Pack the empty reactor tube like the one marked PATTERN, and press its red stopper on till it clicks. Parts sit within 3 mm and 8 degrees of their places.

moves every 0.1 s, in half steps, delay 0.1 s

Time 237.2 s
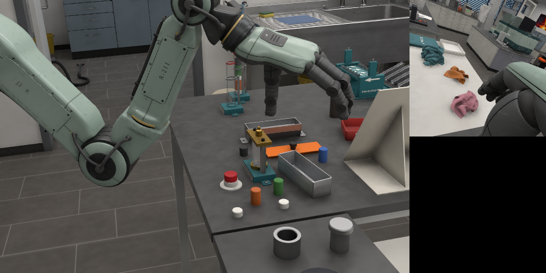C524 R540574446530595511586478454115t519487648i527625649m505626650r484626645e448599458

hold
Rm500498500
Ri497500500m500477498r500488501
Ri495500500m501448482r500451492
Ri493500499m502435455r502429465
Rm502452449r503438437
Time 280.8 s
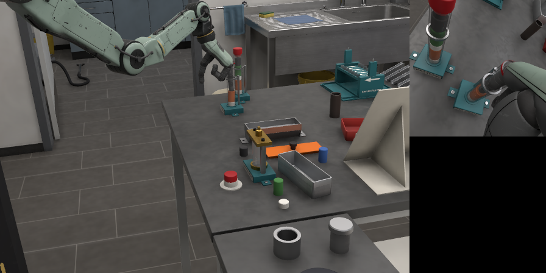C524 R501632666467594508594533493053t519516648i527629648m507549577r486546571e439586595

R495544496m498499500
Rm499499499
R495542496
R496534498495500515500m501500499
R499522498497500511500i499503499m502501499
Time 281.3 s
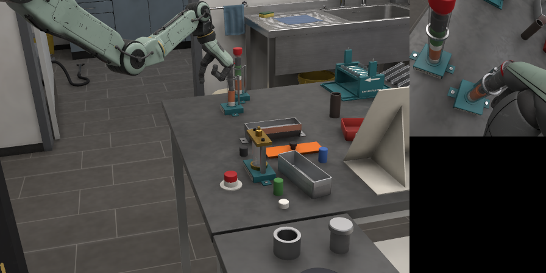C524 R502632666467594508594533493052t519516648i528628648m506548577r486546571e439586595

R502508499497500507500
R503492501498500504500
R503460501m499500502
R502426499500502504500t501500500m498500503
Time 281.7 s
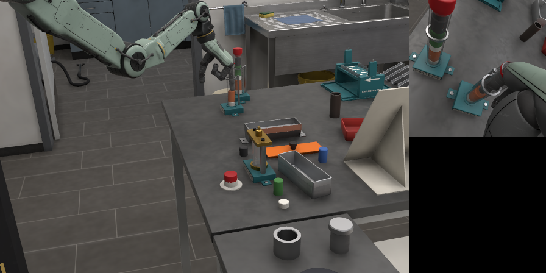C524 R502631666468594508594532494053t519516648i527630647m508549576r486546571e438588594

R501414497503500498500m498500504
R498434497506500494500m500500501
R499468498m501500499
Rm501500498
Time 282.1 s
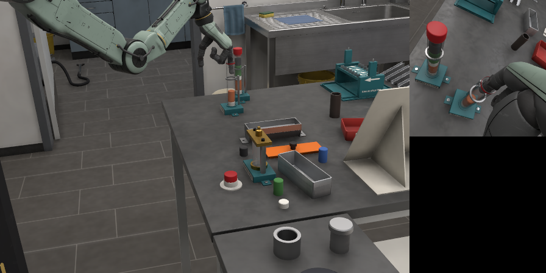C524 R502616666470595511595530494053t520516648i527630647m506548579r486546571e439586595

hold
R500496500m500500499
R499480498
R499464498502500499500i499502499
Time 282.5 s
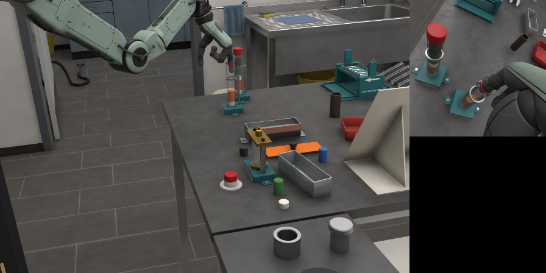C524 R501615666470595511595531494054t520516648i527630647m507548577r486546571e439585596

R496454498506500494500
R493452497510500489500
R492462495511500488500i500503499
R494474494511500491500
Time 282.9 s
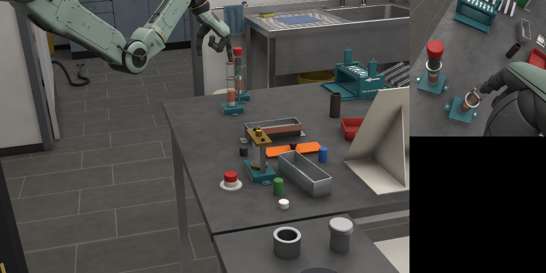C524 R501604666476596516597525496053t520517648i526630647m507548577r486546571e439586596

R496488498
R500498500
hold
hold
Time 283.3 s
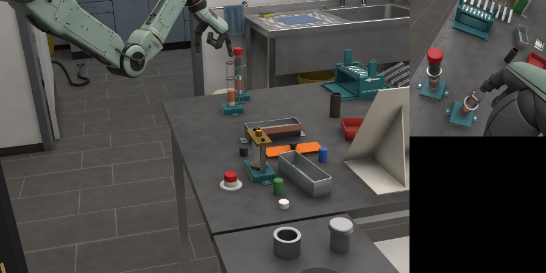C524 R500602665478596520597523497055t520517648i526633646m507548577r486546571e437588594

hold
R503500475t499498501i495495502m501501505r500501505
R509500447501502497500t499500500i493489503m501504512r500503509
R514500421502504496500i494486503
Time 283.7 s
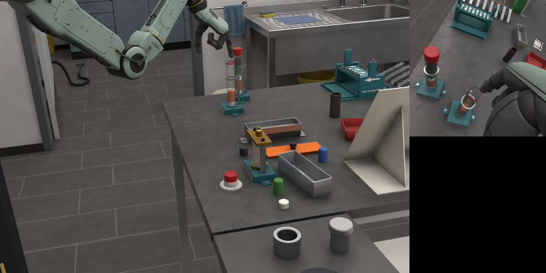C524 R501602661479596520597522496055t520516649i524630647m507549580r486546573e438589593

R517500402506508494500t500501500i497487503
R518500392506512491500i499488501
R518500392508514490500i500489500
R516500393508516490500i500489500
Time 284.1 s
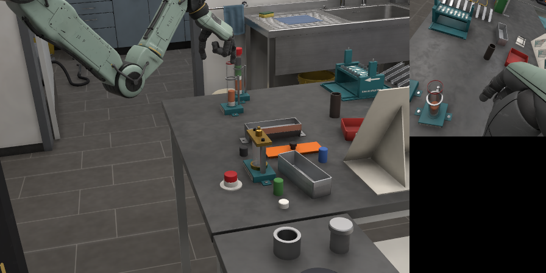C524 R505602640486596526598517490047t519516649i519613650m508552589r486549579e436598581

R516500393506518491500i500490500
R519500394505518492500i500490500
R519502394505518492500t500501500i500497500
R519502394504518495500t501517498i502485499m500500498r500500498
